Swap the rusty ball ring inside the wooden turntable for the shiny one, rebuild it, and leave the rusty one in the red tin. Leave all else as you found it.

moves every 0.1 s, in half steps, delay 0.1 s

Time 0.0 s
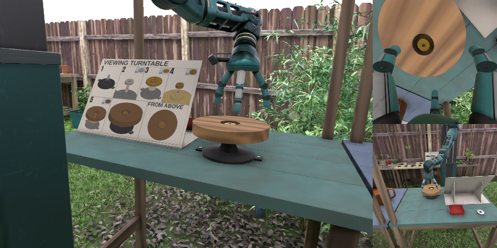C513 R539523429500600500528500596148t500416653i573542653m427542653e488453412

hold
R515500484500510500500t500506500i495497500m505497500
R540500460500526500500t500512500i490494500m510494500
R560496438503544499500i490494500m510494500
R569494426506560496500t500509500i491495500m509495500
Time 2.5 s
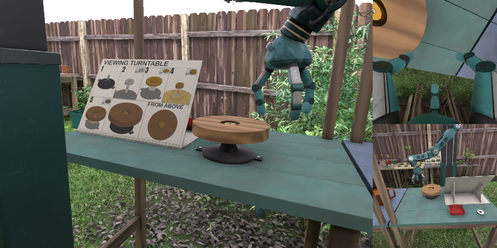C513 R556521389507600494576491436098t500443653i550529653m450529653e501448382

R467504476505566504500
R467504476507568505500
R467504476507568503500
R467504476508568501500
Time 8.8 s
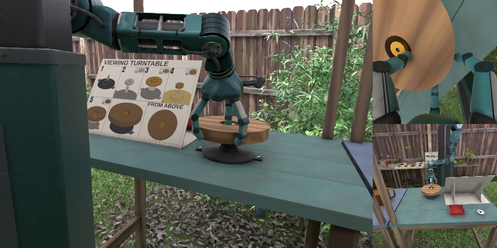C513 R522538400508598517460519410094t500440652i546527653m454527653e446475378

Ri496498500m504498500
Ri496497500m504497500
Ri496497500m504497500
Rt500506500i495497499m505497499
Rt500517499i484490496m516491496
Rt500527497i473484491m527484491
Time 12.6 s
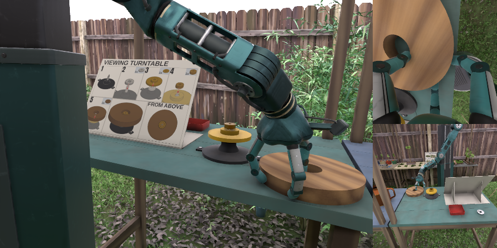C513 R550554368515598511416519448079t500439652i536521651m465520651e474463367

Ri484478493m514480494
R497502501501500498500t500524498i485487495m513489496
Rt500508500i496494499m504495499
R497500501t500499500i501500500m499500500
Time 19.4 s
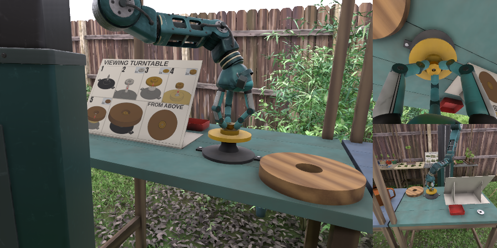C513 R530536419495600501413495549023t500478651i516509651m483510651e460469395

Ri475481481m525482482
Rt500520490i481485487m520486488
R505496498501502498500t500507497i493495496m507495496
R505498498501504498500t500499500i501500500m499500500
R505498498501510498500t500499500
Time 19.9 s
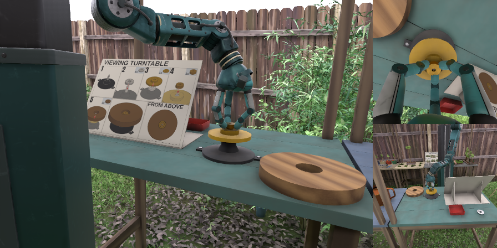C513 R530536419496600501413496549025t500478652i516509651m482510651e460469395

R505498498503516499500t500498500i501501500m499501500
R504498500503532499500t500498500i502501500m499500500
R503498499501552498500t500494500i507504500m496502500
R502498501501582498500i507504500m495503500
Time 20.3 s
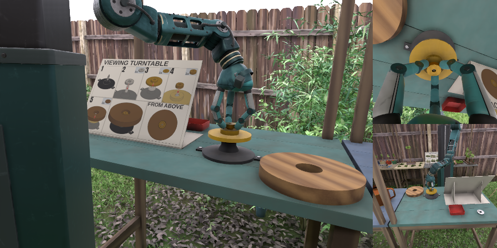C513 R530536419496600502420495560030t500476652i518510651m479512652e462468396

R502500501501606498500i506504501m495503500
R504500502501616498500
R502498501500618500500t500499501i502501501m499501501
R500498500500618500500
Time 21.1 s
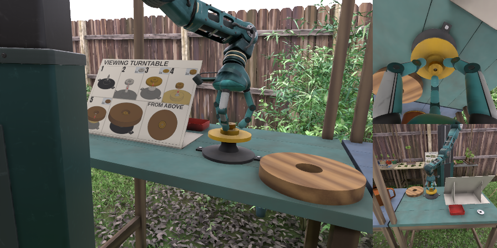C513 R531536419504600503560495580044t500470653i526515652m473515653e484452405

R500498500502618501500
R502498501502618501500
R500500500502620501500
R500500500502620501500
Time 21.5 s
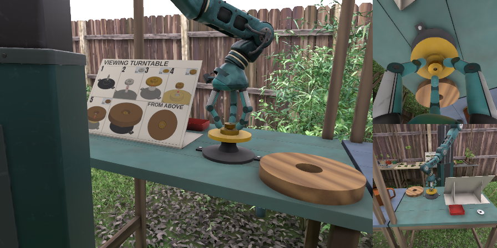C513 R531536419505600499600495495044t500470653i526515653m474515653e488452398

R500502500503618499500
R503502499501618498500
R501502498501618498500
R500500500501618498500
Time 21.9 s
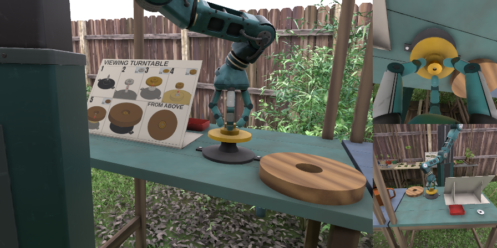C513 R531536419503600496568495427044t500470653i526515653m474515653e480459392

R500500500501618498500
R500500500501618498500
R498500499501610498500
R499500502501570498500
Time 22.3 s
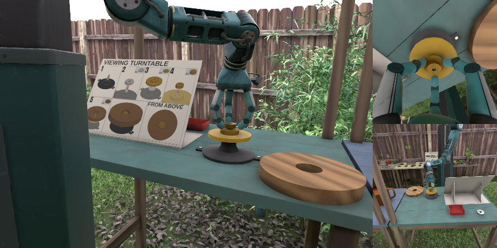C513 R531536419499600495489495401044t500470653i526515653m474515653e466468388

R500500500501528498500
hold
hold
R500500500499496497500t500504500i498499500m503498500
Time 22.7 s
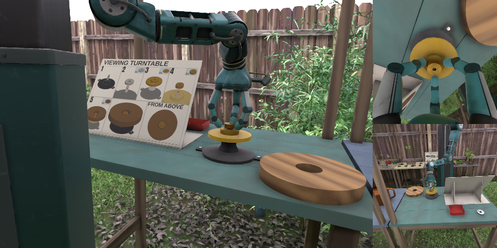C513 R531536419498600496458496410044t500470653i526515653m474515653e461470388

R500500500499494497500t500509500i493496500m508495500
R500500500500490500500t500513500i490494500m511494500
R500500500500484500500t500512500i489494500m511493500
R500500500500468500500t500503498i497498498m503498498
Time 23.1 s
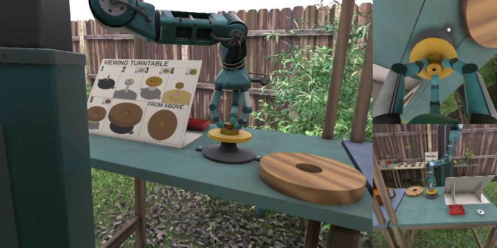C513 R531536419499600496463496407028t500478654i519511653m481511653e462470388

R499502497499450502500t500511493i487493492m514492491
R499502497499426502500t500521487i476486482m526485481
R498500499500404500500t500526485i471483479m530483478
R498498499500394500500t500525486i473484480m529483479
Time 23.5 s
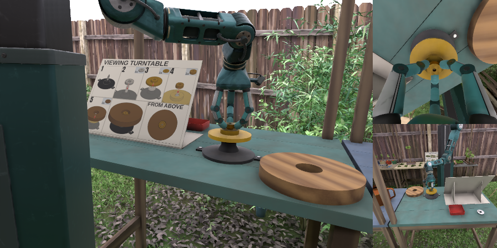C513 R531536419500600495497495400025t500479652i518510651m482510652e467467388

R499496497499392502500i473484481
R499496497497392501500
R499496497497394501500
R500496496499394502500
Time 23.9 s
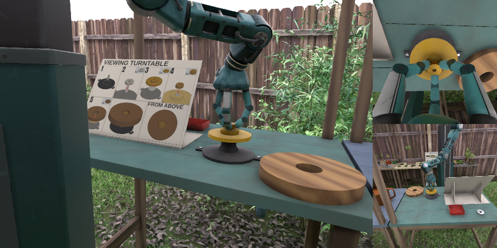C513 R531536420504600497568495427024t500479651i517510651m482510651e479460392

R500496496499394502500
R500496496498394499500
R500496496498392499500
R500496496498392499500
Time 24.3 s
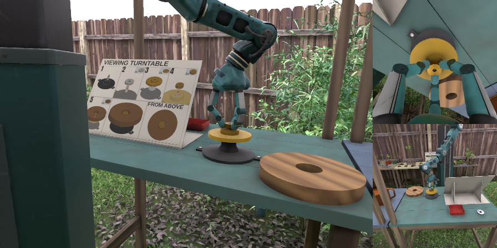C513 R531536420505600500600495496024t500480651i517510651m482510651e488451399

R500496496498394499500
R502496496498394499500
R502496496498392499500
R502496496498392499500
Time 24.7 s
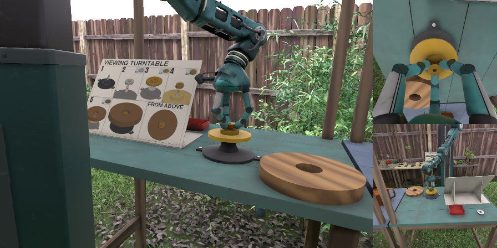C513 R530536420503600504573495568024t500480651i517510651m482510652e487450404

R502496496499394497500
R503496497499394497500
R503496497499392497500
R503496497499392497500
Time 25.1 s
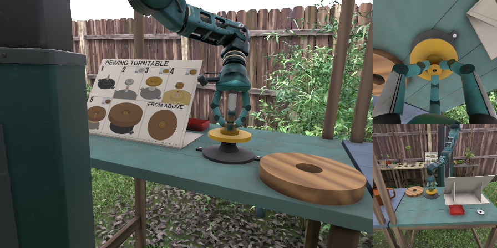C513 R530536419500600505504495600024t500480651i517510651m482510652e476459404

R503496497501394498500
R503496499501392498500t500523488m529482479
R503496499501392498500
R503496499501392498500
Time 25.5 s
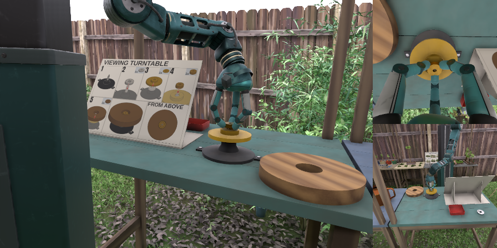C513 R530536419496600502425495566024t500480651i517510651m482510652e462468396

R501496498503394499500
R500496500503394499500
R500496500503400497500
R502496501503436497500
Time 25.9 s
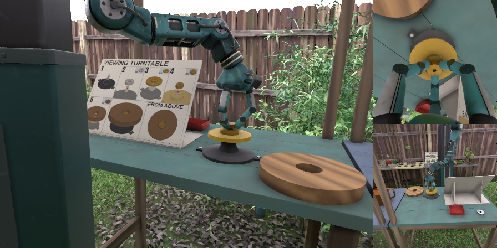C513 R531536419494600499400495504024t500480651i517510651m482510652e457471392

R502496501503474497500
hold
Rm529482479
Rt500519490i478488486m524485484
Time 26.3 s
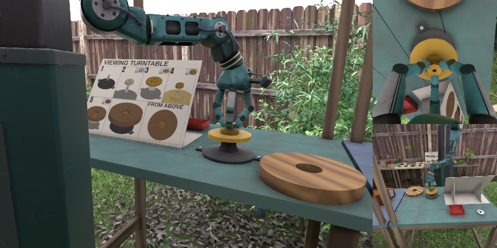C513 R531536419496600498403496475024t500480651i517510651m482510652e455472390

R500496500500502500500t500507497i491495496m510494495
R500496500500504500500t500499500i500500501m500500501
R500498500500508500500t500499500i501501500m499500500
R500498500500514500500t500499500i501501500m499501500
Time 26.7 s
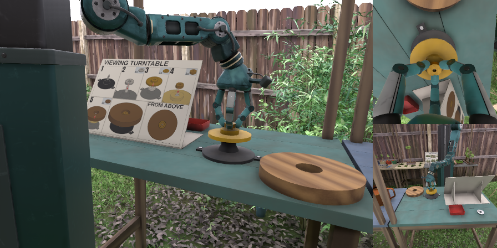C513 R531536419496600498403496476026t500479652i518510652m481511652e455472390

R500500500500530500500t500498500i501501499m499501499
R500500500500550500500t500495499i504502499m496502499
R500500500500576500500t500493500i506504500m494503499
R500500500500596500500m494504500
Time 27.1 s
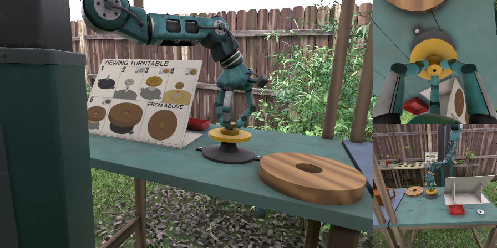C513 R531536419496600499400496498031t500476652i520511651m478513652e456471391

R499500502500610500500t500497501i504503501m497502501
R499500502500614500500
R501500503500616500500
R500500500500616500500
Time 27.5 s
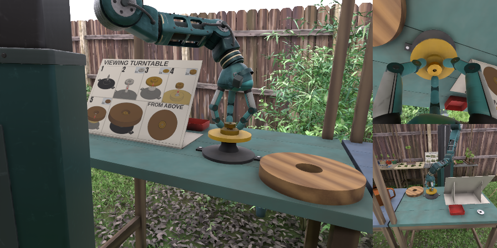C513 R531536419497600503427496568043t500470652i525515652m473516652e463468397

R500498500500616500500
R500498500500616500500
R500500500499616502500
R500500500501616503500
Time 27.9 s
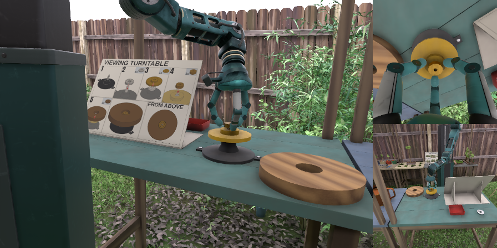C513 R531536419502600504514495599043t500470652i526515652m473515653e478457404

R500498500502616501500
R500498500500616500500
R498498499502616501500
R500498500502616501500
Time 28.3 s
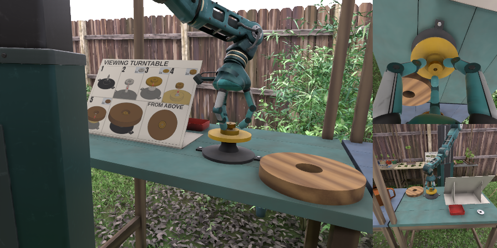C513 R531536419505600502577495563043t500470652i526515652m473515653e487450404

R500500500502616501500
R500500500502616501500
R500502500503616499500
R500500500503616499500
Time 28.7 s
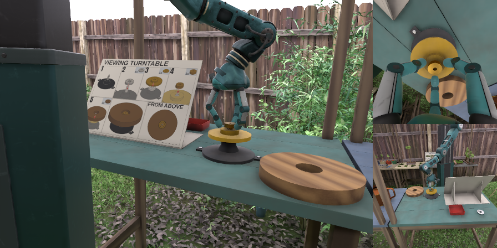C513 R531536419505600498599495484043t500470652i526515652m473515653e488452398

R500500500501616498500
R501500498501616498500
R498502499503616499500
R498502499503616499500
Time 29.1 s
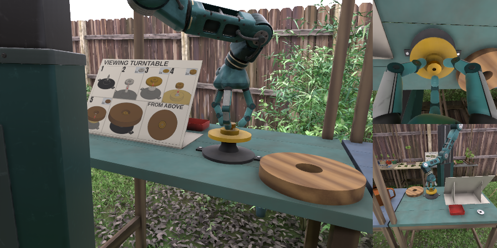C513 R531536419503600495552494415043t500470652i526515652m473515653e476462391

R500500500501616498500
R500500500501612498500
R500500500501576498500
R500500500501532498500
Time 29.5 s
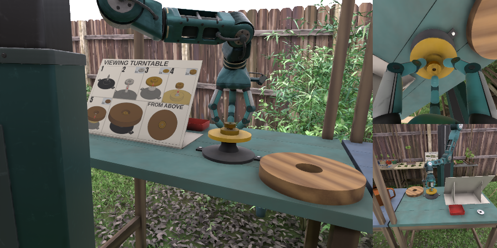C513 R531536419498600496471495404043t500470652i526515652m473515653e463469388

hold
hold
R500500500498498499500t500501500i500500501m502499500
R500500500498496499500t500507500i495497501m507496500
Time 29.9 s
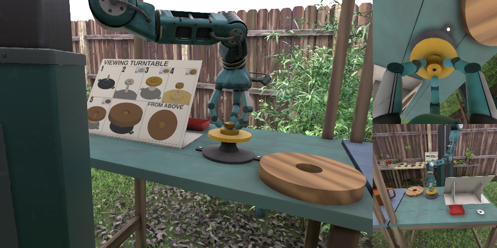C513 R531536419498600496458496410043t500470652i526515652m473515653e461470388

R500500500500490500500t500511500i490494500m511494500
R498500499500484500500t500511500i489494500m511494500
R498500499500468500500t500504500i497498499m503499499
R499500497499450502500t500506496i493496495m509495494
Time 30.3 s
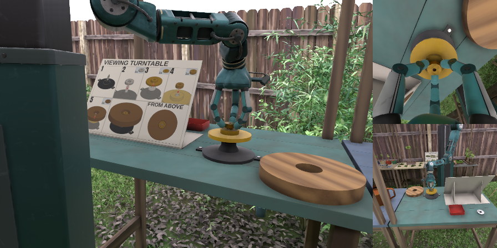C513 R531536419499600496466496406027t500477653i518510653m481511654e463469388

R499502497499424502500t500516491i481489487m521488486
R499500497499404502500t500525485i471483479m530482478
R499498497500394500500i473484481m529483480
R499498497499392502500
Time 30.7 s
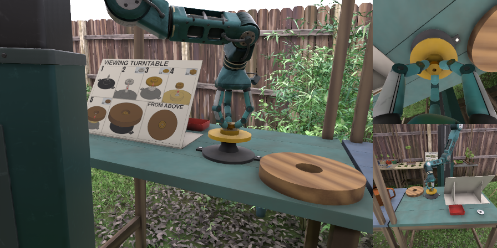C513 R531536419501600495515495401025t500478652i517510651m482510651e470466389

R497496497499392502500i474485482
R497496497499394502500
R498498495497392501500
R500496496497392501500
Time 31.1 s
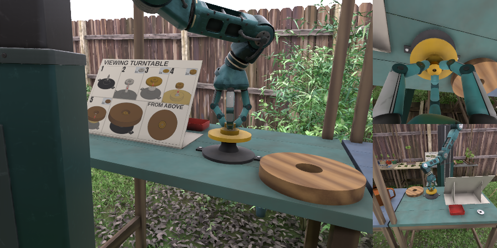C513 R531536420504600498580495441024t500479651i516510651m482510651e482458393

R500496496497392501500
R500496496497392501500
R500496494497394501500
R500496494497394501500
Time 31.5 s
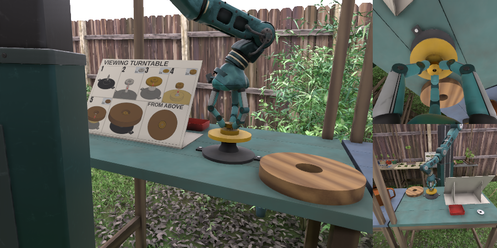C513 R531536420505600501597495525024t500479651i517510651m482510651e489448402

R502496496498394499500
R502496496498394499500
R502496496498394499500
R502498496498394499500
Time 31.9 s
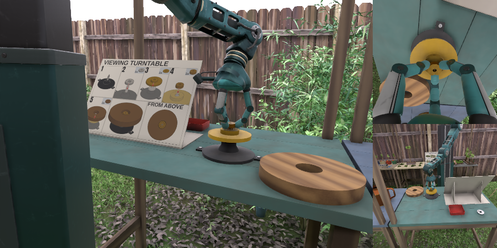C513 R530536420502600504551496586024t500479651i517510651m482510651e482454405

R503498497498392499500
R503498497501392498500
R503496497501392498500m529482479
R503496497501392498500
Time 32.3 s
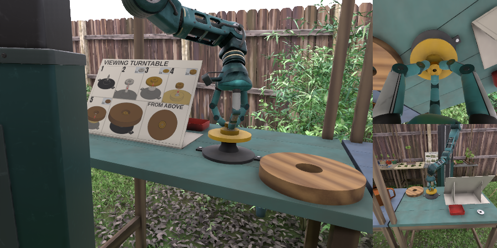C513 R530536419498600504475495597024t500479651i516509651m482510651e470463401

R503498499499392497500
R503498499501394498500t500522488m529482479
R503496499501392498500
R503496499501394498500m529482480
